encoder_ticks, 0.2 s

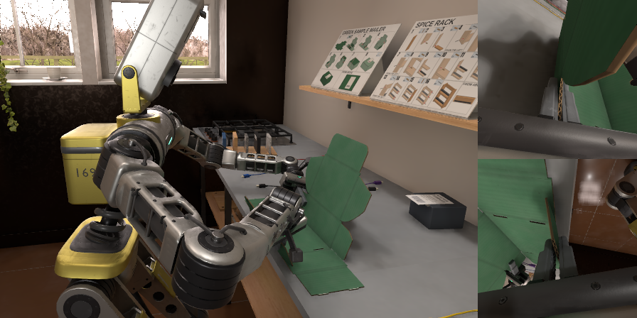R joints 68 58 -82 121 89 -50 122, 382 -89 56, 10 62 -78, -88 -30 -36, 7. L joints 42 42 -42 68 129 -73 111, 514 171 52, 8 -95 -29, -93 -17 31, 2. Torso joints 347. Base. Camera 222 -887 511, 7 96 -28, 100 -7 1
2820,2708,1120,3426,3064,1474,3435,7,2526,2528,1571,2817,3511,1212,3306,2,347,0,0,2048

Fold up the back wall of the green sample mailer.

2929,2592,1083,3353,3048,1270,3342,8,2527,2529,1569,2817,3506,1211,3303,0,348,0,0,2048
